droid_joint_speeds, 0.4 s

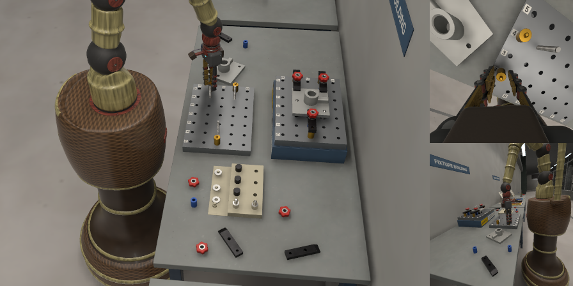R joints -40 11 42 108 0 20 10, 356 272 65, -1 -1 -100, 49 -87 0, 34. Torso joints 269. Base. Camera 494 -1280 1427, -5 67 -74, 100 8 0

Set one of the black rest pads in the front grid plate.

[0.01, -0.18, -0.11, 0.09, 0.00, 0.20, -0.01, 0.72, 0.000, 0.000, 0.000, 0.000]
